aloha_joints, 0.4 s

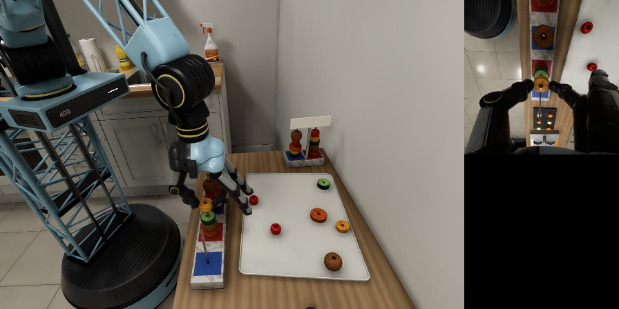R joints 23 41 12 105 -13 36 -24, 692 -162 146, -1 0 -100, 94 34 -1, 27, tips 0 -27 175, 30 102 174, 0 23 177, -30 96 176. Torso joints 579. Camera 922 -511 546, -33 76 -56, 93 35 -7
[0.410, 0.708, 0.209, 1.829, -0.228, 0.637, -0.416, 0.18, 0.000, -0.027, 0.175, 0.030, 0.102, 0.174, 0.000, 0.023, 0.177, -0.030, 0.096, 0.176, 0.579]

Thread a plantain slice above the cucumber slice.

[0.400, 0.744, 0.195, 1.834, -0.238, 0.592, -0.408, 0.08, 0.000, -0.020, 0.173, 0.030, 0.108, 0.170, 0.000, 0.014, 0.174, -0.030, 0.096, 0.176, 0.579]
